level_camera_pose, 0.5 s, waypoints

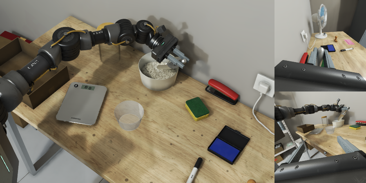R -70 1074 486, -20 7 98, 98 -4 20, 110. L 167 996 1035, 75 23 -62, -66 27 -70, 22. Camera 2080, -1 75 67, 100 1 0
R482769371480507598598496520110 L542749509575523438434527430022

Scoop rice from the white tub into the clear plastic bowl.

R482768371 L540749511576509436436523427000
